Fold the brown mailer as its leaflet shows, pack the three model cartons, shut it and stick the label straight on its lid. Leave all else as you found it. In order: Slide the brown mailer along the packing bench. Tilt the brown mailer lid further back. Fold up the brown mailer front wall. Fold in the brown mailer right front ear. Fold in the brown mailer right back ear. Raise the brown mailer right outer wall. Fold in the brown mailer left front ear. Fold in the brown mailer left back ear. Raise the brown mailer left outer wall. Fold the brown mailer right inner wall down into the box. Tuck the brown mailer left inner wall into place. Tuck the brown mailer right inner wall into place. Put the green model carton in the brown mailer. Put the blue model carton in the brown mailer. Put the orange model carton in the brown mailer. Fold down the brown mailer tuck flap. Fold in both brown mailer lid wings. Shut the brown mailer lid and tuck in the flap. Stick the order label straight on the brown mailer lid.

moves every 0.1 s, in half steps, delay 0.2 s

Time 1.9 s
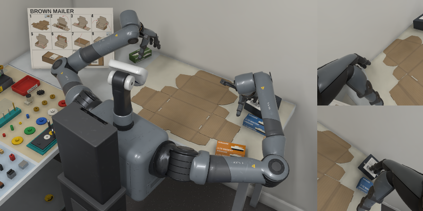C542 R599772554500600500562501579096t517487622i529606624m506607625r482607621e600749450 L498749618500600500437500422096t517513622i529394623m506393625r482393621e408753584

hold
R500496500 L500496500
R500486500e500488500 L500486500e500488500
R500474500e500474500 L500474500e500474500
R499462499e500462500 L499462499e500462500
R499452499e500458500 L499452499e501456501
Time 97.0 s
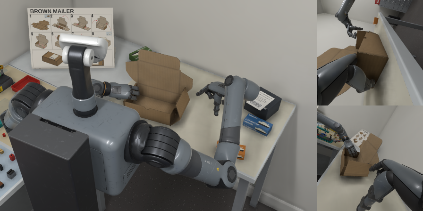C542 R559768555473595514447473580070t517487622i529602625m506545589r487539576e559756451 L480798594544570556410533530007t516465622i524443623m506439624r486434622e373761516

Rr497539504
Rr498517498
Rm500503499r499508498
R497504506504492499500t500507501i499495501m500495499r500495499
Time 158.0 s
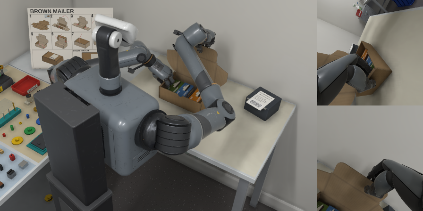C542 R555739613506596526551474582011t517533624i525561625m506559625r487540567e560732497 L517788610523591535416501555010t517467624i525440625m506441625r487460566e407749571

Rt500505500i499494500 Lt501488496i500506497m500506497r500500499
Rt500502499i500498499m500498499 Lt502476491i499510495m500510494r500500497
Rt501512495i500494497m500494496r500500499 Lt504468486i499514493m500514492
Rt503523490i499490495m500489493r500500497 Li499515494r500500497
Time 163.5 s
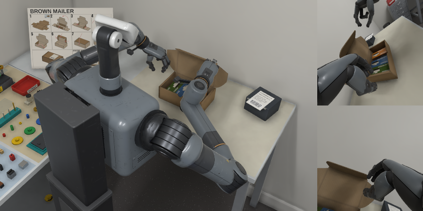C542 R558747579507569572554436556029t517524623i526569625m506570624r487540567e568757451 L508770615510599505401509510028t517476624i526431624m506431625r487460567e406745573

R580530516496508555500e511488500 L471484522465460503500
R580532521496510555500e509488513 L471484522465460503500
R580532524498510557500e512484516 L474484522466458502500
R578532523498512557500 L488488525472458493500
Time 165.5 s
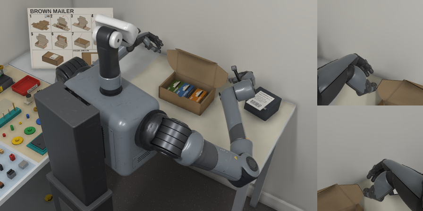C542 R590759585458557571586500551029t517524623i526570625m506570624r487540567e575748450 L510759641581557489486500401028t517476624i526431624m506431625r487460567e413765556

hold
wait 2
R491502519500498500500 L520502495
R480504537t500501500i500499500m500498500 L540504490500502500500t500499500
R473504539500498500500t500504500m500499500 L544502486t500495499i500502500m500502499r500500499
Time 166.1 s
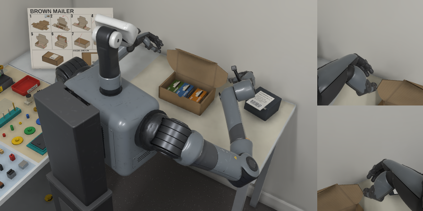C542 R590759585458557571586500551029t517524623i526570625m506570624r487540567e575748450 L510759641581557489486501401028t517476624i526431624m506431625r487460567e413765556

R471502530t500501500i500499500 L537502482t500499500i500501500m500501500r500501500
R467500523t500503500i500498500m500499500 L535498476
R468498521t500499500i500499500 L531498477r500500501
R480498513 L519500485
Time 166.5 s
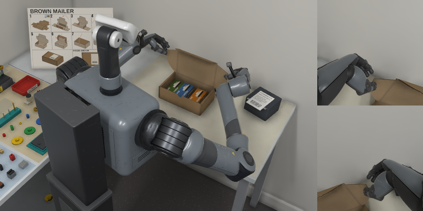C542 R584760593457557570585500552026t517527623i525569625m506568624r487540567e572750458 L519760637581557488485500401025t517473623i525432624m506432624r487460566e419767556

R494500505 L507500496
hold
Rt500502500i500498500m500498500 Lt500497500i500502500m500503500
Rt500504500i500496500m500496500 Lt500495500i500504500m500505500
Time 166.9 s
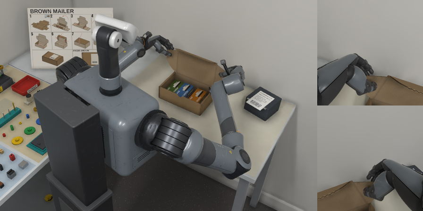C542 R580760595457557570586500552025t517526623i525568625m506568624r487540567e571751460 L522760635581557488485501401026t517474624i525432624m506432625r487460567e421768555

Ri500496500 Li500504500m500505500
Rt500504500i500495500m500496500 Lt500495500i500504500m500505500
Rt500504500i500495500m500496500 Lt500496500i500504500m500505500
Ri500495500m500496500 Lt500496500i500505500m500505500
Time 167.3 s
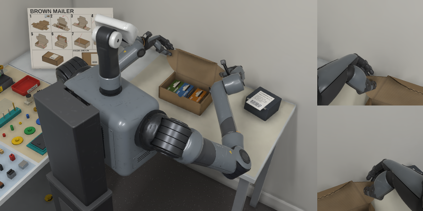C542 R581760595457557570585500552019t517529623i525564625m506564624r487540567e571751460 L522760635581557488485501401018t517470624i525435625m506436625r487460567e421768555

Rt500504500i500495500m500496500 Lt500496500i500505500m500505500
Rt500504500i500495500m500496500 Lt500496500i500505500m500506500
Rt499504500i500495500m500496500 Lt500495500i500505500m500506500
Rt499504500i499495500m500496500 Lt499500500i500505500m500500499
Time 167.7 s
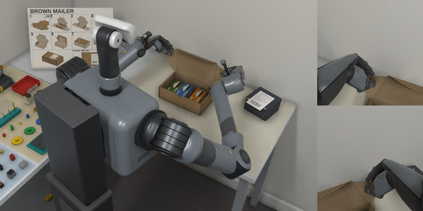C542 R581760595457557570585500552008t517534623i524558625m506559624r487540567e571751460 L522760635581557488485501401007t517465624i525441625m506443625r487460567e421768555

Rt500504500i500496500m500498500 Li500505500
Rt501503499i500498499m500499499 Lt501493498i500502499m500506498r500500499
Rt501509497i500496498m500496498r500500498 Lt502486496i500504498m500509497r500500497
Rt502515494i500494497m500493497r500500497 Lt502481494i500506497m500511496
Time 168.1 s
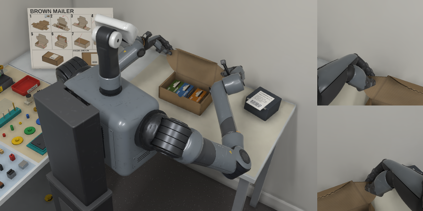C542 R581760595457557570585500552002t517536624i524553625m506556625r487540567e571751460 L522760635581557488485501401004t517465624i524446625m506443625r487460567e421768555

Rt502515494i499493497m500493497r500500497 L500500500m500510495r500500497
Rt502515495i499492497m500492497r500500497 Lm500511495r500500497
Rt502515495r500500497 Li499507497r500500497
Rr500500497 Lr500500497
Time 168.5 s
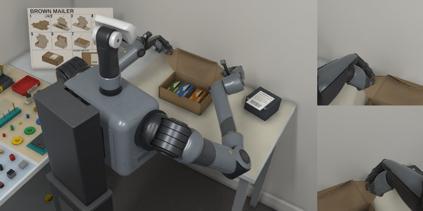C542 R580760595457557570585500552000t517539623i524553624m506555624r487540564e571751460 L522760635581557488485501401000t517462624i524447624m506445625r487460564e421768555

Rr500500497
Lr500500497
Rr500501497
hold
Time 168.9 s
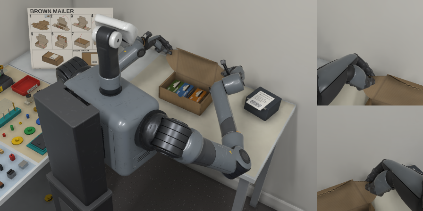C542 R580760595457557570585500552000t517538623i524552624m506555624r487540559e571751460 L522760635581557488485501401000t516462624i524448624m506445625r487460559e421768555

L500502500i500506498r500499498
Rm500493496r500501499
hold
Lr500498499
hold
R496500496500506500500 L497502494497494500500
R486500488500516500500e483520494 L494502481497484500500
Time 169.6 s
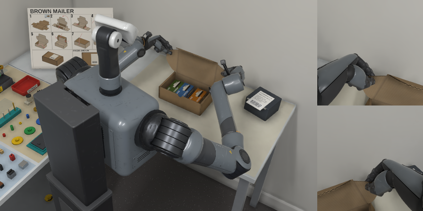C542 R580760595457557570585500552000t517538623i524552624m506555624r487542557e571751460 L522760635581557488485501401000t517462624i524447624m506445625r487458557e421768555

R477500484499524501500 L493502471500476500500
R471500483500526500500 L496502466500472500500
R468500489500526500500 L501502466500472500500
R466500496500524500500 L508502465500474500500
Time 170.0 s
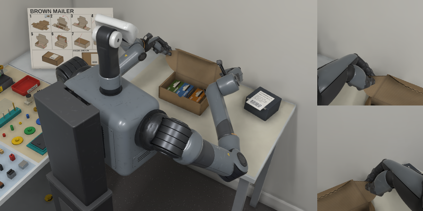C542 R578760593465558574590501543000t517539623i524552624m506555624r487542557e568755459 L521760632582557496495500400000t516461624i524448624m506445625r486457556e422771550

R463500501501524501500 L514502465499474499500
R462500506501526501500 L518502467499474499500e534514463
R461500508500526500500i499490496m500495498r500501499 L522502471500472500500e523508481
R463500513500526500500 L525502474500472500500e520502495
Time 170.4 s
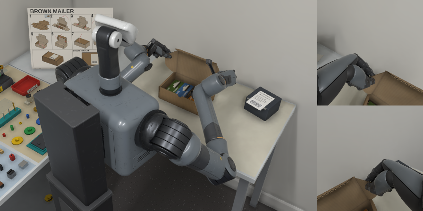C542 R574760591480557579597500525000t517539623i524554625m506554623r487542557e560761461 L521760626581557513516500401000t517461624i524446625m506448624r486457556e429776539

R464502517500524500500 L529504476499474499500e523500504
R467502523500524500500i499489496m500498499e474496546 L533504477499474499500e525496512
R467506514500518500500e486494532 L526508476499480499500e509496513
R470514497503508500500e492504500 L512516472502494496500t498483493i499509496m500507496e482500501
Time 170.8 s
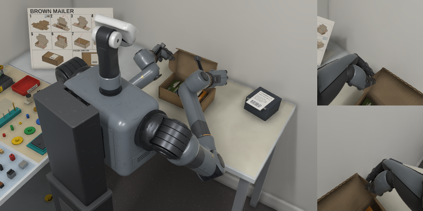C542 R568759592497557582600500504000t518538623i524555625m506552623r486543556e552764468 L524759622576557530536500407000t518462624i524445625m506448624r486457556e433777537

R468522483506498500500t498515494e494516476 L500524465502502493500e467504482
R468526478507494502500 L494528462500506494500
R472530479507494502500 L493532466500506494500
R475536482507494502500 L494536470500506492500t499485494m500510495
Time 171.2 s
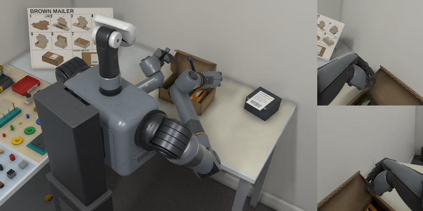C542 R564761591506555583600500493001t519538624i524557626m506553623r486543556e550765469 L524761617574554540547501412000t518461624i524443625m506446625r486457556e431777537

R477538484507494502500 L494540473502506490500
R478540485508494500500 L494542473502506490500
R482542487508494500500 L495544477502504490500
R485544487510494502500e497508465 L494544481502504490500
